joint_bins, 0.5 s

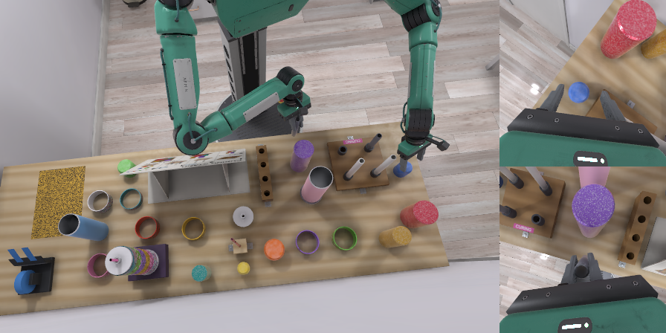R joints 50 20 -95 120 -154 94 91, 391 8 942, 37 4 -93, 13 -99 1, 20. L joints 39 43 -57 83 -143 61 48, 685 343 891, 44 6 -89, 16 -99 1, 72. Torso joints 820. Base. Camera 811 -320 1975, -31 9 -95, 40 92 -4

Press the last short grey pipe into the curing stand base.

146 94 125 87 150 90 65 0 128 122 127 114 128 119 123 167 127 128 128 128
